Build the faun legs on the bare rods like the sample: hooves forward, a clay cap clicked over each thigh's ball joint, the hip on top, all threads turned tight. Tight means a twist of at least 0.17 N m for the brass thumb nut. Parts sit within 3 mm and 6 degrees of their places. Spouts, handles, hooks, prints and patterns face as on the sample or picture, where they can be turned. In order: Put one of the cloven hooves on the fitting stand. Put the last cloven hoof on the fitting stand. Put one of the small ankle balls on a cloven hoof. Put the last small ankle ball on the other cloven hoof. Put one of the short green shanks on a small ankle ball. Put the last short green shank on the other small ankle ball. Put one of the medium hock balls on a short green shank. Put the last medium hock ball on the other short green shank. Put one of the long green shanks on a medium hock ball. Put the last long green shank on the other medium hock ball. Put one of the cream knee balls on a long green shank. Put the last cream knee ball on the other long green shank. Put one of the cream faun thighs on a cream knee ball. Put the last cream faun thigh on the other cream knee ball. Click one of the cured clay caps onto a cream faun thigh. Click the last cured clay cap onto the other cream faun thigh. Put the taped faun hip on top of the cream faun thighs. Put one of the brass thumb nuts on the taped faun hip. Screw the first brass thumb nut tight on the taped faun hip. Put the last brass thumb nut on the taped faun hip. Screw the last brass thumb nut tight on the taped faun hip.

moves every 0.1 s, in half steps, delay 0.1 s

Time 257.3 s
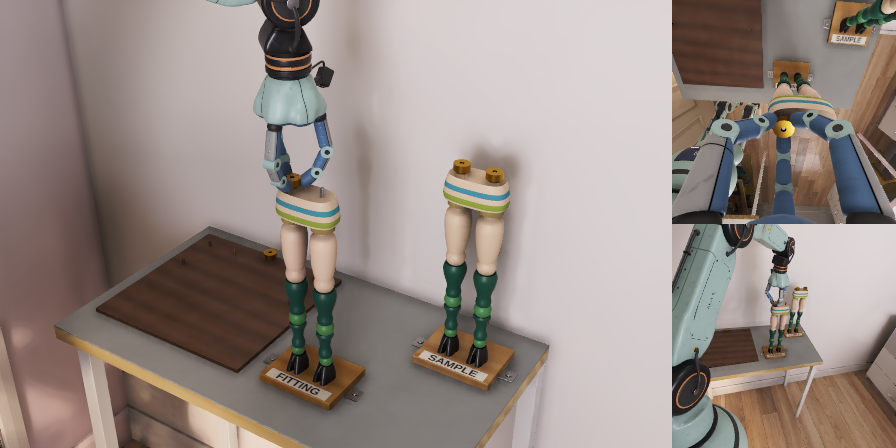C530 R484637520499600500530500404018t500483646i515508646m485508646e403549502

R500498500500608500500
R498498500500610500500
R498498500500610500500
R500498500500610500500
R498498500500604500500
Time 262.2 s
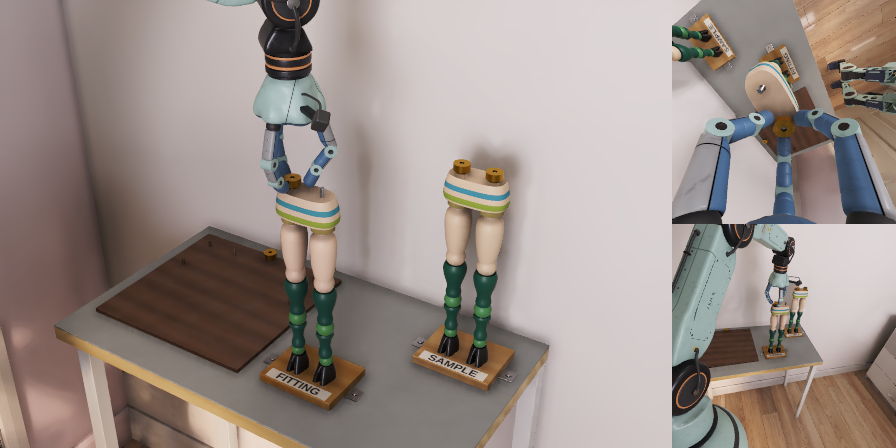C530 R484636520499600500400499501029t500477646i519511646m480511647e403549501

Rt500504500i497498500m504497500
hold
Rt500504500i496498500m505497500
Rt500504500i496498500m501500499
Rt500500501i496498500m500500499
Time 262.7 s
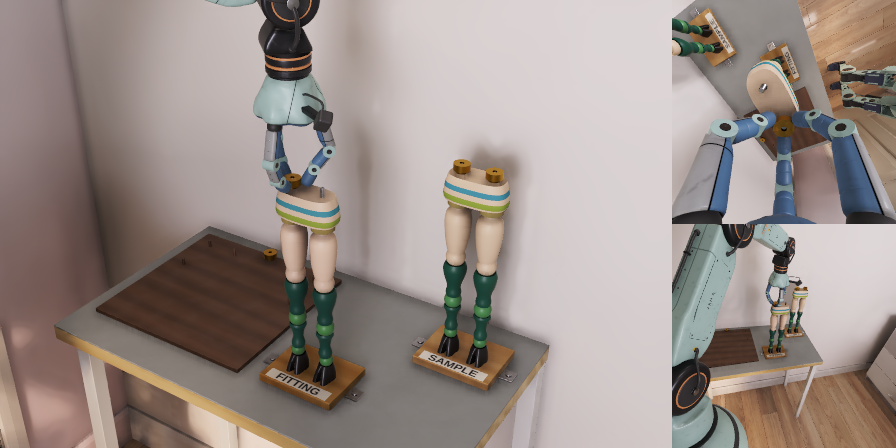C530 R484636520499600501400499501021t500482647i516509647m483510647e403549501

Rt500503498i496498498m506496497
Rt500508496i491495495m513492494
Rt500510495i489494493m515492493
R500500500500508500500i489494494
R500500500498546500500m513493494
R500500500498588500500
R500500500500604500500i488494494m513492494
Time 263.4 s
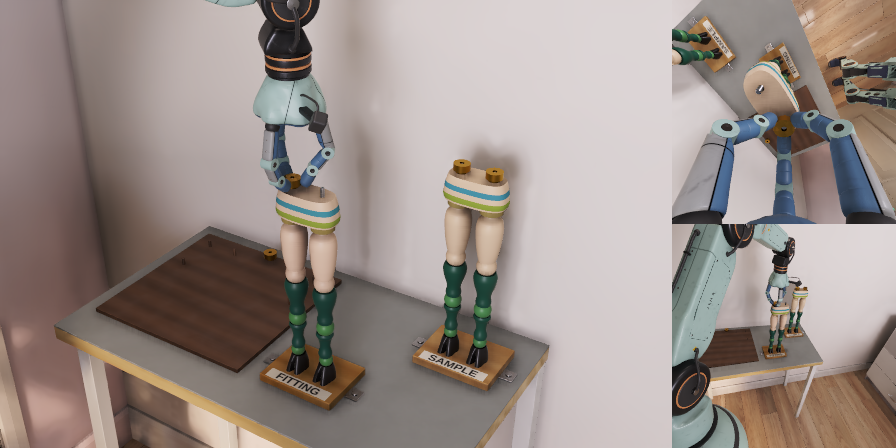C530 R484637520499600500403499526019t500483646i515508646m485509646e403549502

R500500498500608500500t500511495i486493492m514491492
R500500498500610500500t500512494i484492491m516490491
R500500500500610500500t500513494i483492491m517489490
R498498500500608500500
R498498500500610500500
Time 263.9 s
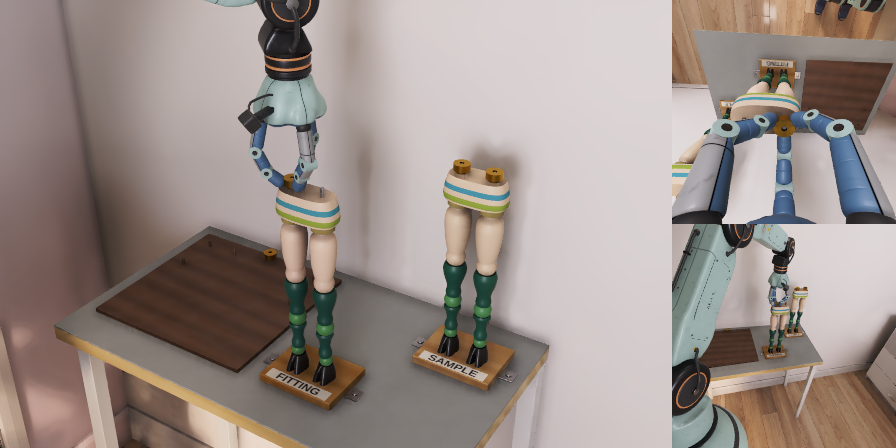C530 R484637520500600500472500596018t500483646i515508646m485508646e403549501

R500500500500610500500
R500500500500608500500
R498498500500610500500
R500498500500610500500
R500500500500608502500
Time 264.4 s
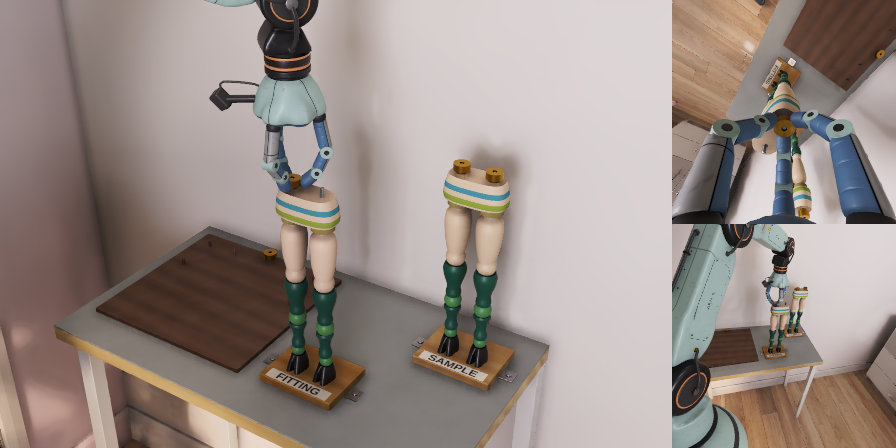C530 R484637519500600500569500572018t500483646i515508646m485508646e403549502

R500498500500608500500
R500498500500610500500
R500498500500610500500m516491491
R500498500500608500500
R500498500500608500500
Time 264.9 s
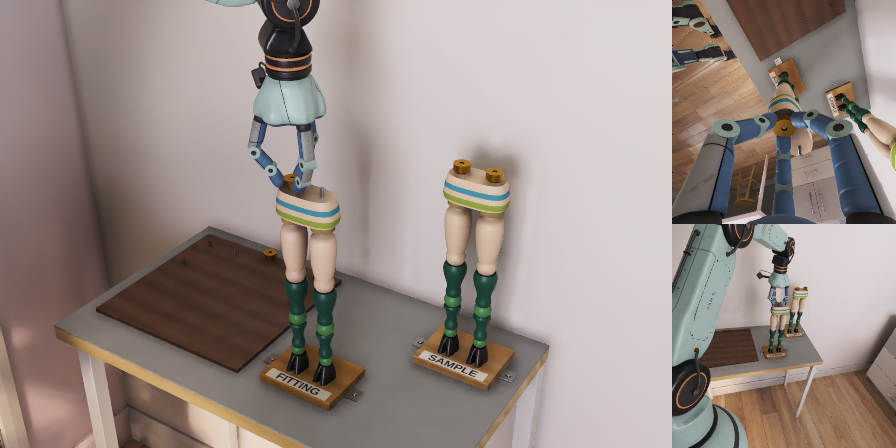C530 R484637519499600499597501477018t500483646i515508646m485508646e403549502

R500498500500610500500
R500498500500610498500
R500498500500608498500
R500498500500610500500
R502498500500610500500
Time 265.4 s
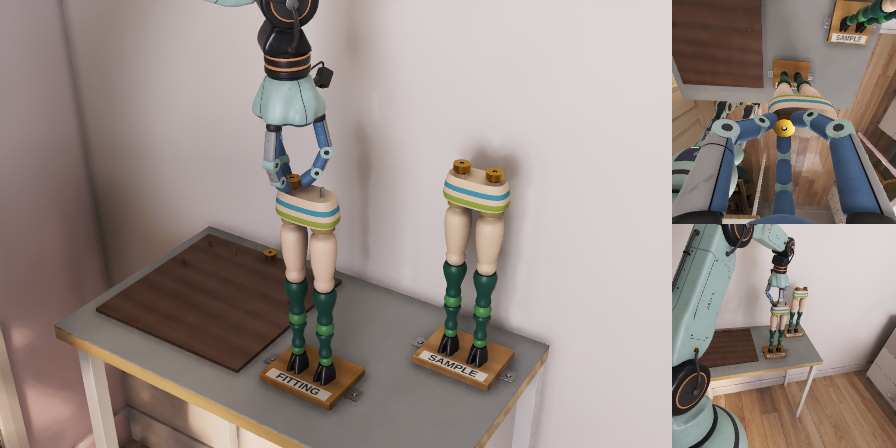C530 R483637520499600500530500404018t500483646i516508646m485508646e403549502

R502498500500610500500
R500498500500608500500
R500498500500610500500
R500498500500610500500
R500498498500600500500
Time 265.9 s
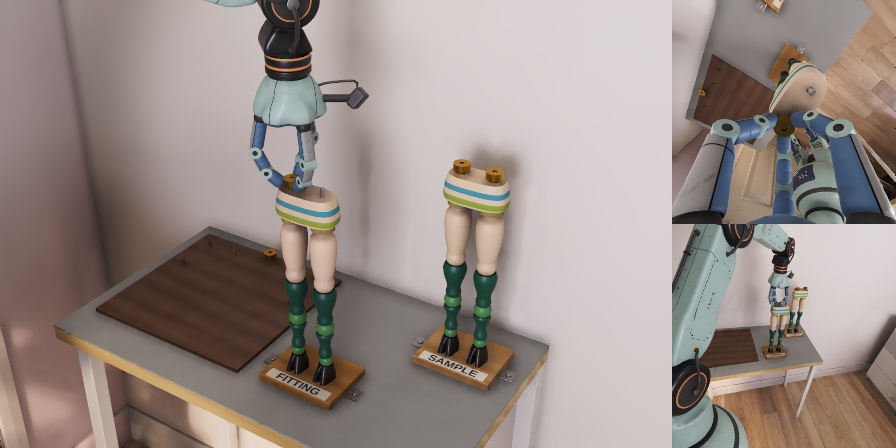C530 R484637520499600500432500427018t500483646i515508646m485508646e403549501

R500498498500562500500
R500498498500522500500
hold
Rt500511494i484493491m515492492
Rt500509495i487494493m512493494
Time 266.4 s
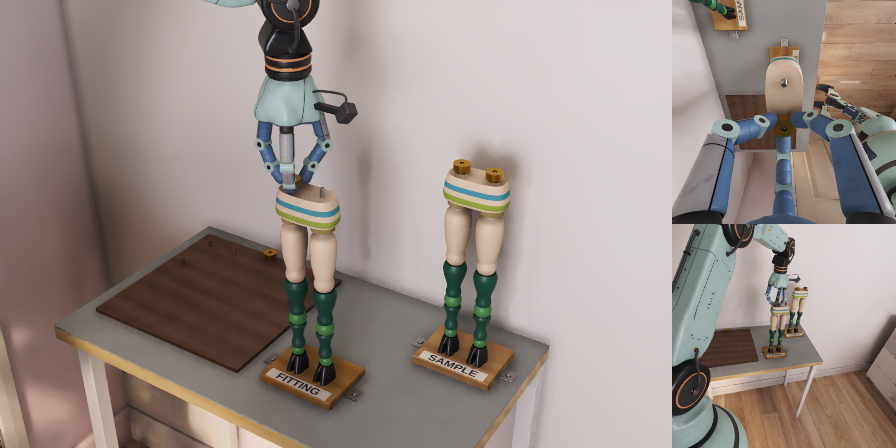C530 R484637520499600501409499458018t500483646i515508646m485508646e403549501

Rt500503499i496498498m504498498
R500500500t500499500i501500500m499500500
Rt500497500i503502500m498501500
Rt500497500i503502500m497501500
hold
hold
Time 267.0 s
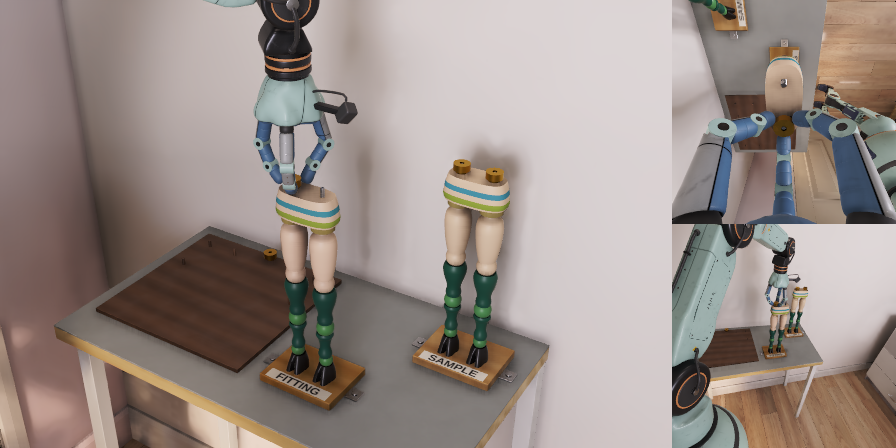C530 R484637520499600501410499457026t500479646i519510646m481510647e403549501

Rt500499500m499501500
R500500500500492500500t500499500i501501500
R500500500500454500500t500499500m499501500
R500500500500412500500
R500500500500394500500
R500500500500392500500
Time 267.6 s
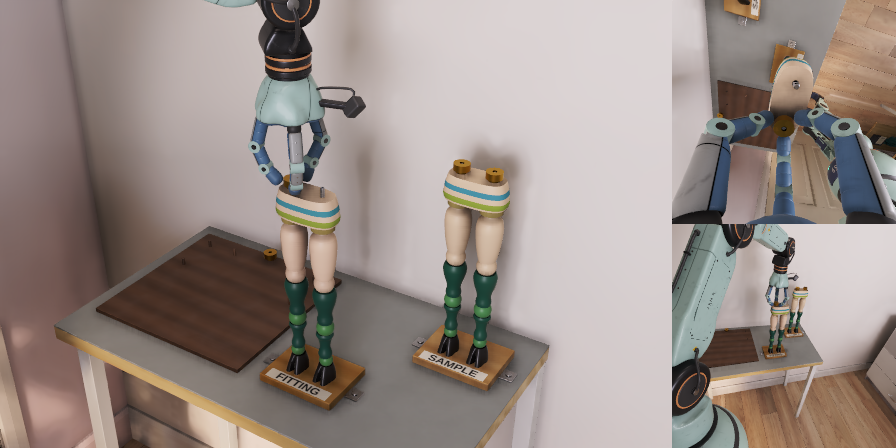C530 R484637520499600500437500422029t500478646i520511646m480511647e403549501

R500500500500392498500
R500500500500390498500
R500500500500392500500
R500500500500392500500
R500500500500392500500
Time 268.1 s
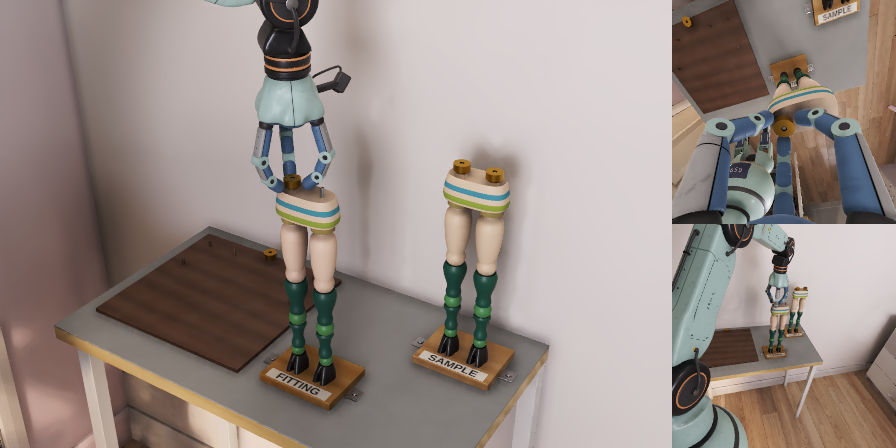C530 R484637520499600500535500406029t500478646i520511646m480511647e403549502

R500500500500392500500
R500500500500392500500
R500500500500392500500
R500500500500392500500
R500500500500390500500
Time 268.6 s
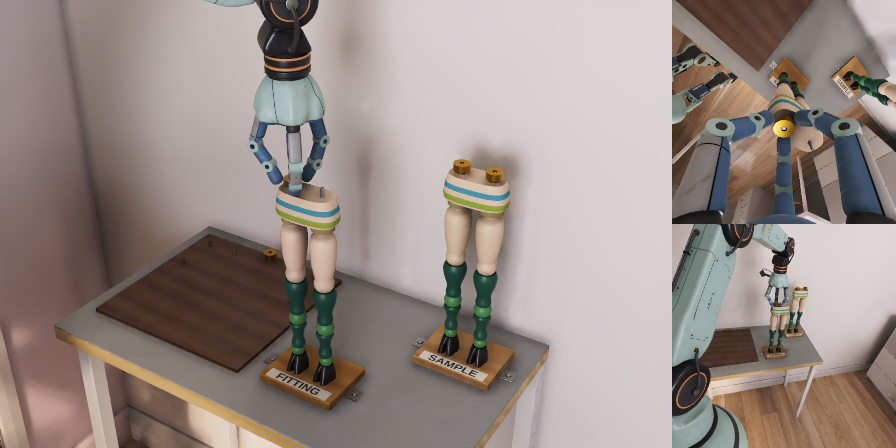C530 R484637520500600500598500483029t500478646i520511646m480511647e403549502

R500500500500390500500
R500500500500392500500
R500500500500392500500
R500500500500392500500
R500500500498392500500
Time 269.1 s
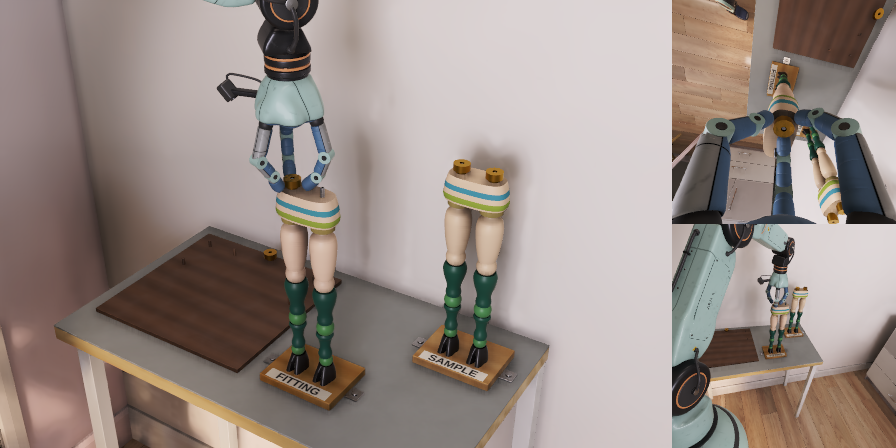C530 R484637520500600500564500577029t500478646i520511646m480511647e403549501

R500500500498392500500
R500500500500390500500
R500500500500392500500
R500500500500390500500
R500500500500390500500
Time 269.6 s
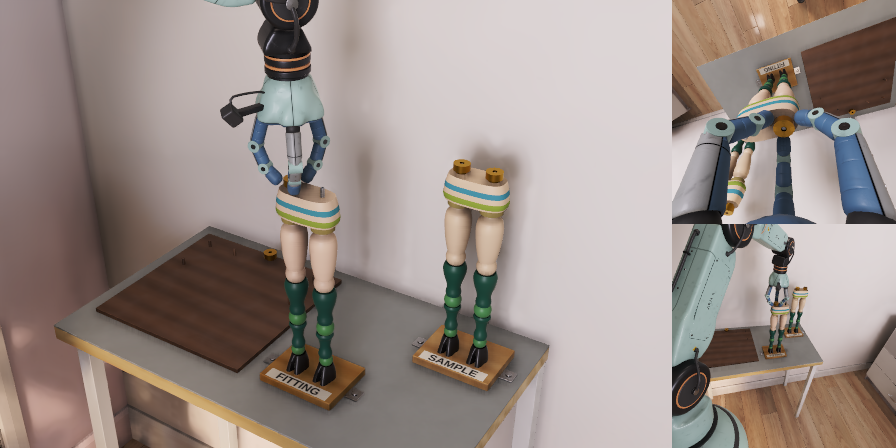C530 R484637520500600500467500594029t500478646i520511646m480511647e403549502

R500500500500392500500
R500500500500392500500
R500500500500392500500
R500500500500398500500
R500500500500436500500
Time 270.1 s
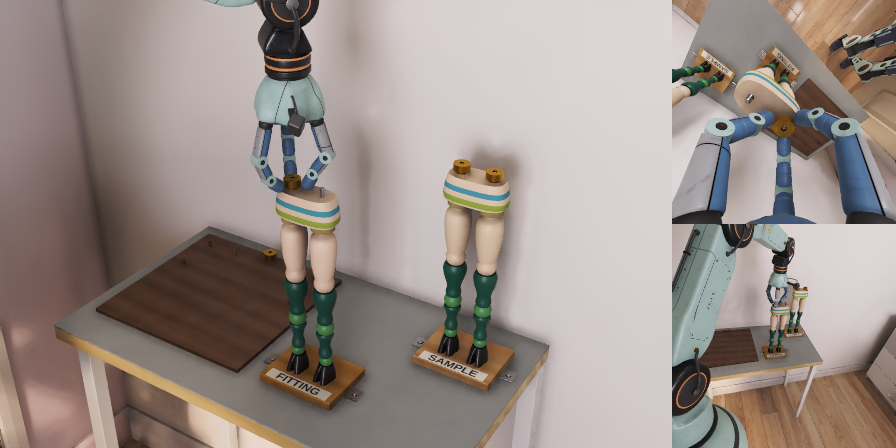C530 R484637520499600500402499520029t500478646i520511646m480511647e403549502

hold
hold
R500500500500500500500t500504501i496498501m505498500
hold
Rt500505500i496498500m505497500
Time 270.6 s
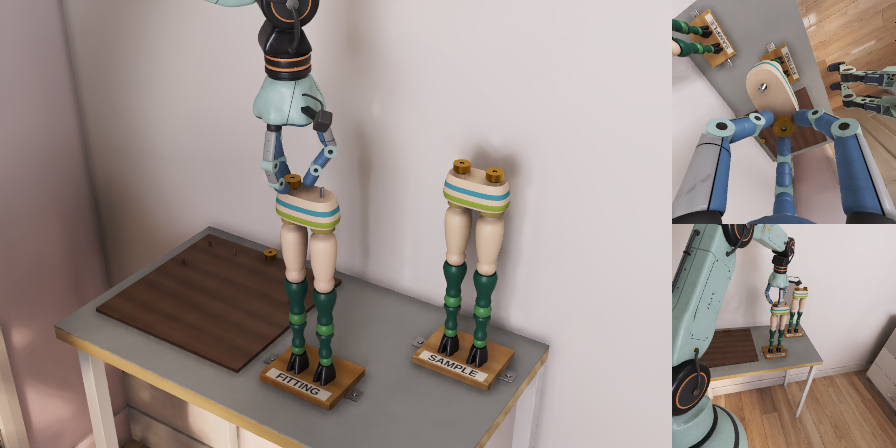C530 R484637520499600500400499501025t500480647i519510647m482510647e403549502

Rt500506500i495497500m505497500
Rt500504498i495497498m505497498
Rt500511494i486492492m514492492
Rt500518490i478487485m522487485
Rt500520489i476486483m524486483
R500500500500506500500i476487484m523486484
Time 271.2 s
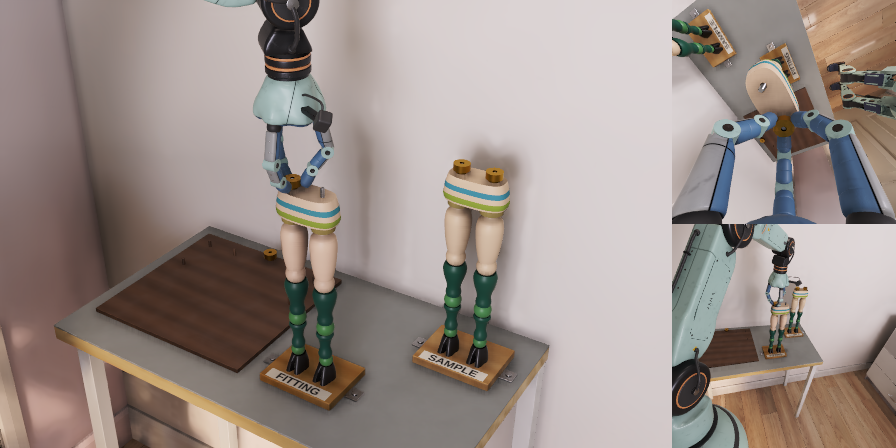C530 R484637520499600500400499501018t500483646i515508646m486508646e403549502

R500498500500542500500i476487485
R500498500500582500500
R500498500500598500500i476488485
R500498500500602500500
R500498500500602500500
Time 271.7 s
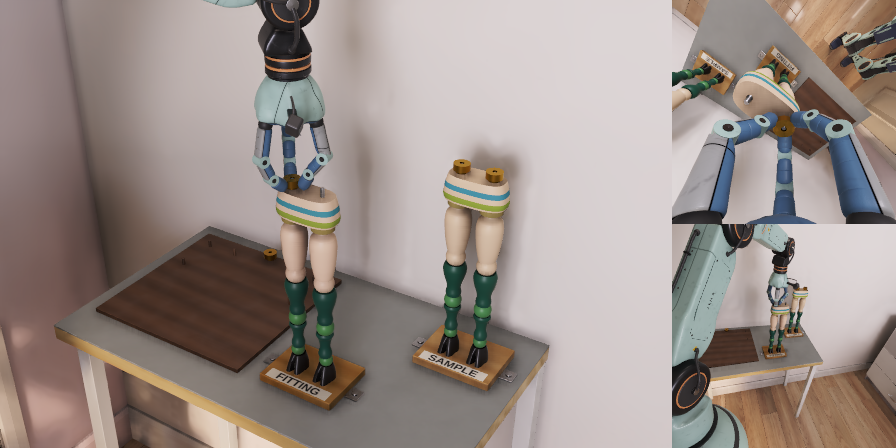C530 R484637520499600500419499559017t500483646i515508646m486509646e403549501

R500498500500600500500
R500498500500600500500
R500498500500602500500
R500498500500602500500
R500498500500600500500
